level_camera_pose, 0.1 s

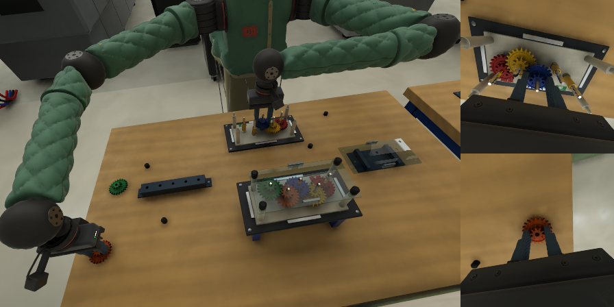R -380 565 131, 0 100 0, -99 0 -16, 27. L 91 525 557, 0 100 0, -99 0 -10, 33. Camera 587, -4 79 61, 100 5 0
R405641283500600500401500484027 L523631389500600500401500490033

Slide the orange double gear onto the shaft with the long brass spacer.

R405641283500600500401500484000 L523631389500600500401500490037
